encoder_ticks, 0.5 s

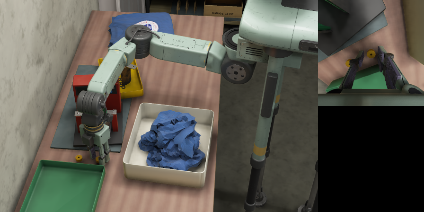R joints 1 96 -87 93 -84 92 -163, 610 387 24, 0 0 -100, -96 27 0, 36. Torso joints 500. Base. Camera 31 1442 1354, 24 -69 -68, -95 -30 -2
2064,3136,1055,3104,1088,3099,198,36,500,0,0,2048

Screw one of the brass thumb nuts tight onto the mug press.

2065,3136,1054,3106,1087,3098,199,13,500,0,0,2048
